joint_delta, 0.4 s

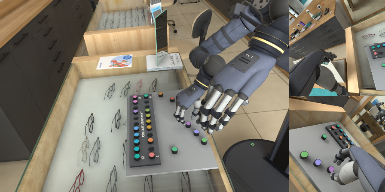R joints 37 32 -49 120 18 -96 59, 505 -129 848, 2 0 -100, 100 -8 2, 27, tips 15 25 125, 24 68 125, 6 68 126, -10 41 66, -21 39 60. L joints 93 30 -65 94 62 -97 56, 600 113 1116, 0 0 -100, -100 0 0, 96, tips 15 12 123, 21 -106 124, 4 -106 125, -13 -107 122, -28 -104 102. Torso joints 648. Base. Camera 886 356 1435, -32 -73 -61, -88 46 -9

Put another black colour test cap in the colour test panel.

R497500497502498503499501t500501500i500500500m500500500l500500500 B500500500
